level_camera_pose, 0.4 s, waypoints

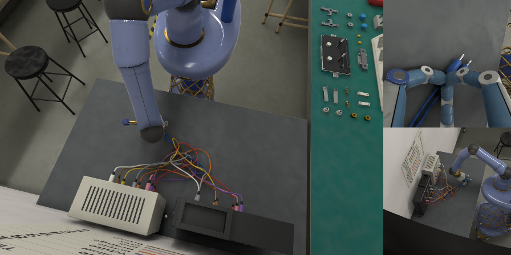R -145 800 372, -17 84 52, 59 -34 73, 2, tips 0 -11 133, 4 2 133, -9 5 132. Base. Camera 809, 2 92 39, 100 -2 0
R464700343483584552559466573002t500500500i500500500m500500500 B500500500

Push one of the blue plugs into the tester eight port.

R464697343479584550561471574000t500507500i496498499m506497500
